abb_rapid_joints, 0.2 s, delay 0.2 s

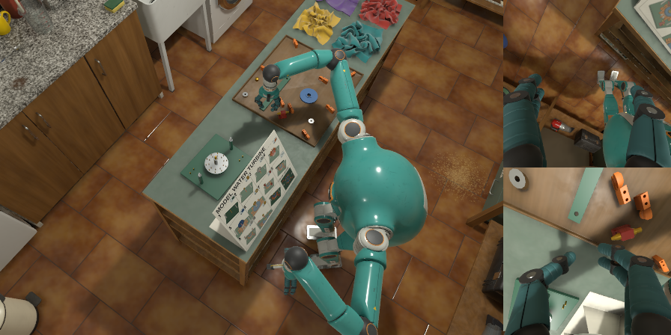R joints 104 111 -68 108 -72 93 32, 419 -447 106, 0 0 -100, -99 14 0, 32, tips 0 -25 145, 12 24 147, -12 24 147. L joints 117 100 -61 121 -62 104 -37, 387 311 170, -1 0 -100, 0 -100 0, 126, tips 0 75 145, 12 -74 147, -12 -74 147. Torso joints 380. Base. Camera 557 521 1520, -3 -42 -91, -100 3 2
T_ROB_R: MoveAbsJ [104.3,111.4,-68.4,108.2,-71.7,93.3,31.6], vmax, fine, tool0;
T_ROB_R: g_MoveTo 32.2;
T_ROB_R: Set_thumb [0.0,-25.4,145.2];
T_ROB_R: Set_index [11.5,23.7,146.9];
T_ROB_R: Set_middle [-11.5,24.1,146.8];
T_ROB_L: MoveAbsJ [117.2,99.9,-60.8,120.6,-62.5,104.1,-36.9], vmax, fine, tool0;
T_ROB_L: g_MoveTo 126.1;
T_ROB_L: Set_thumb [0.0,75.1,145.4];
T_ROB_L: Set_index [11.5,-74.0,146.6];
T_ROB_L: Set_middle [-11.5,-74.0,146.6];
Set_torso [380.2];
Set_base [0.0,0.0,0.0];

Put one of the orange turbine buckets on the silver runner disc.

T_ROB_R: MoveAbsJ [106.2,125.0,-79.0,111.0,-71.3,87.7,-1.7], vmax, fine, tool0;
T_ROB_R: Set_thumb [0.0,-25.7,145.2];
T_ROB_R: Set_index [11.5,23.8,146.8];
T_ROB_R: Set_middle [-11.5,24.6,146.7];
T_ROB_L: MoveAbsJ [117.1,99.9,-60.9,120.7,-62.6,104.0,-36.9], vmax, fine, tool0;
